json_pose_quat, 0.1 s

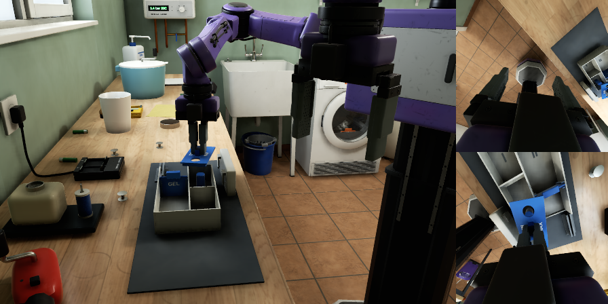R 463 -341 967, 3 3 -100, 65 -76 -1, 11. L 575 82 1130, 0 0 -100, 0 -100 0, 94. Camera 967 309 1279, -63 -68 -37, -74 68 0
{"right": {"position": [0.463, -0.341, 0.967], "rotation": [0.010, -0.938, -0.345, -0.019], "gripper": 0.011}, "left": {"position": [0.575, 0.082, 1.130], "rotation": [0.000, -1.000, 0.000, 0.000], "gripper": 0.094}}

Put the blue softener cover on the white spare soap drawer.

{"right": {"position": [0.478, -0.318, 0.959], "rotation": [0.014, -0.897, -0.441, -0.024], "gripper": 0.000}}
